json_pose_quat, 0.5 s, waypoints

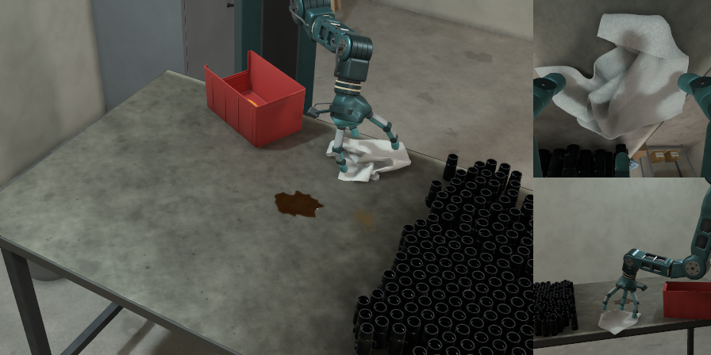R 487 51 43, 12 36 -92, -47 84 27, 133, tips 0 -75 152, 65 37 153, -64 37 152. Camera 1750 -554 1053, -75 22 -63, 26 97 2
{"arm": {"position": [0.487, 0.051, 0.043], "rotation": [0.103, -0.231, 0.953, 0.166], "gripper": 0.133, "thumb": [0.000, -0.075, 0.152], "index": [0.065, 0.037, 0.153], "middle": [-0.064, 0.037, 0.152]}}

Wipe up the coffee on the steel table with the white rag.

{"arm": {"position": [0.491, 0.029, 0.027], "rotation": [0.074, -0.336, 0.926, 0.154], "gripper": 0.142, "thumb": [0.000, -0.083, 0.152], "index": [0.069, 0.039, 0.153], "middle": [-0.069, 0.039, 0.152]}}
